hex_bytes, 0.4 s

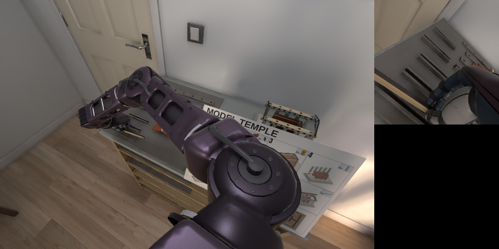R -283 573 450, -1 100 -1, 46 1 89, 3, tips 12 30 105, 20 45 106, 5 47 105, -8 34 54, -18 33 49. Base. Head -56 50. Camera 618, 0 77 64, 100 0 0

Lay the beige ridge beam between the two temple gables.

481A3C60C9A6863779FFF800800800800800800800800800800800800800800800800800800800800
